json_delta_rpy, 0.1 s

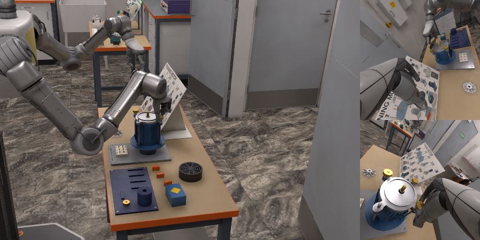R 630 -46 196, 3 3 -100, 50 87 4, 9, tips 17 33 122, 18 68 123, 7 48 68, -11 46 60. L 564 319 308, 0 1 -100, -63 78 1, 18, tips 16 -27 122, 17 -75 123, 7 -47 80, -11 -43 71. Base. Camera 335 -1644 963, 21 88 -43, 98 -22 4

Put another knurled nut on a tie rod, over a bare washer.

{"right": {"grip": 0.11, "thumb": {"thumb_x": -0.2, "thumb_y": -1.2, "thumb_z": 0.1}, "index": {"index_x": -0.2, "index_y": 1.0, "index_z": 0.3}}}
